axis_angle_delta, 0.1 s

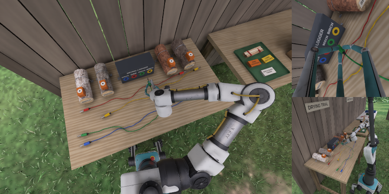R 625 -99 82, 80 10 -58, -58 -7 -81, 14, tips 0 -11 198, 13 6 200, -13 6 199. Base. Camera 239 -15 847, 35 -5 -93, -15 -99 0

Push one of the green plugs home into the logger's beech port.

position: 2.5 1.5 -1.0; rotation: 0.02 -0.03 1.00 4.2; gripper: 0.0; thumb: 0.0 0.0 0.1; index: -0.9 -0.2 -0.2; middle: 0.8 -0.2 -0.2
base: 0.0 0.0 0.0
